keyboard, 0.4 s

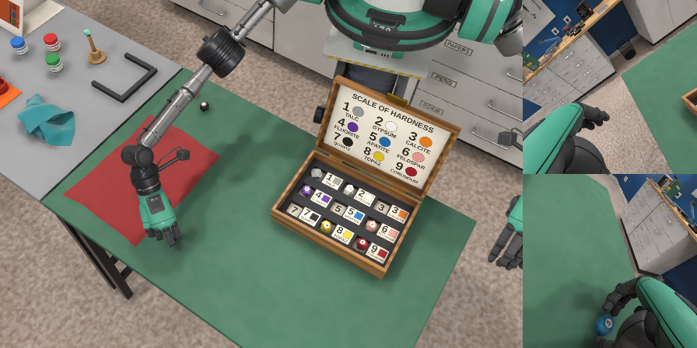R -227 1101 542, -1 100 -1, 40 -1 -92, 35, tips 15 22 124, 24 72 125, 7 72 125, -10 40 66, -21 39 59. L 486 890 427, -1 100 -1, 49 1 87, 96, tips 15 12 123, 21 -106 124, 4 -106 125, -13 -107 122, -28 -104 102. Base. Camera 1122, 0 84 54, 100 0 0

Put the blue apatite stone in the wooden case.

R> f1 x3 thumb 0 2 0 index 0 -1 0 middle 0 -2 0
